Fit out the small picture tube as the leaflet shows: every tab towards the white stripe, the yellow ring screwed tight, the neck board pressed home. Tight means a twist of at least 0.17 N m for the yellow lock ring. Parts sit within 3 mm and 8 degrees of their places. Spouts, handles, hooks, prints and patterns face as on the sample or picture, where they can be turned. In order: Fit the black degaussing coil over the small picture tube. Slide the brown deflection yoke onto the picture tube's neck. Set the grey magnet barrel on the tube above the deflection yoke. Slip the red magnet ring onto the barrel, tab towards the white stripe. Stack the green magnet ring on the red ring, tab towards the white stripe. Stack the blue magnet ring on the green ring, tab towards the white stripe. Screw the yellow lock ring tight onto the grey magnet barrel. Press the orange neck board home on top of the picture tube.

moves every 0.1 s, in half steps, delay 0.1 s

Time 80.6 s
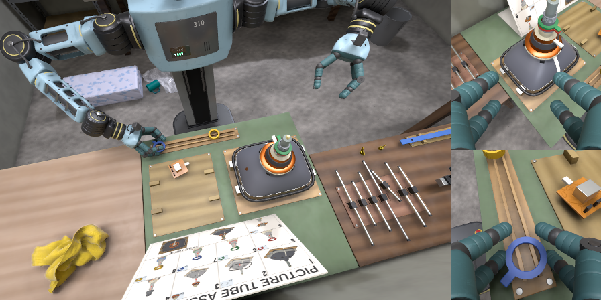C564 R430673344577564496494500400023t519478629i519517628m481529631r481471631e337609396 L567611354467570437412500547057t519537631i519463631m481463631r481537631e584603459

R500470500500504500500
R504440499500506500500
R508414501500510500500
R526394497500514500500
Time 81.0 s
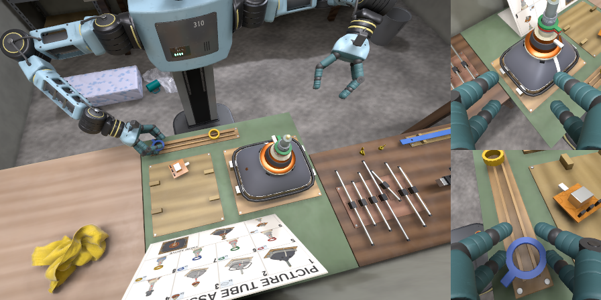C564 R430666344576564494492500400022t519478629i519517628m481529631r481471631e336609399 L567611354467570437412500547057t519537631i519463631m481463631r481537631e584603459

R547384492500516500500
R575388484500516500500
R596398479498516498500
R612410475498518498500
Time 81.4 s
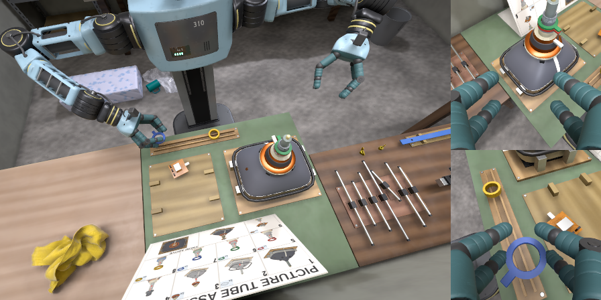C564 R438651342575565488484500401022t519478629i519517628m481529631r481471631e337608398 L567611354467570437412500547057t519537631i519463631m481463631r481537631e584603459

R622418473498518498500
R625422473500518498500e565470366
R627424473499518496500e583460366
R627426473499516496500e596450374
